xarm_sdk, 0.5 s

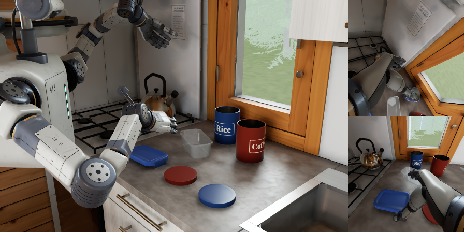R 330 166 126, -30 57 -77, 76 63 16, 96, tips 15 -22 117, 21 116 118, 4 117 120, -13 118 115, -28 111 97. L 376 427 413, 85 17 -51, 34 -90 27, 96, tips 15 12 123, 21 -106 124, 4 -106 125, -13 -107 122, -28 -104 102. Camera 507 -868 534, -9 94 -32, 100 9 -2
right.set_servo_cartesian([330.2, 165.8, 126.4, 168.2, -38.4, 136.7])
right.set_gripper_position(850)
right.move_thumb(15.2, -22.4, 117.1)
right.move_index(20.9, 116.0, 118.1)
right.move_middle(3.9, 117.0, 119.6)
right.move_ring(-12.6, 117.7, 115.2)
right.move_little(-27.7, 111.4, 97.2)
left.set_servo_cartesian([376.2, 426.9, 413.4, 151.8, -54.9, 44.5])
left.set_gripper_position(850)
left.move_thumb(15.0, 12.0, 123.1)
left.move_index(21.1, -105.6, 124.2)
left.move_middle(4.0, -106.2, 125.3)
left.move_ring(-12.6, -106.9, 121.5)
left.move_little(-28.1, -104.4, 102.2)

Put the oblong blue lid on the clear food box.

right.set_servo_cartesian([304.3, 212.4, 83.8, 172.2, -35.0, 146.8])
right.move_thumb(15.2, -23.5, 116.7)
right.move_index(20.9, 116.2, 118.0)
right.move_ring(-12.7, 117.9, 114.7)
right.move_little(-28.5, 113.8, 94.5)
left.set_servo_cartesian([376.2, 426.8, 413.1, 151.8, -54.9, 44.4])
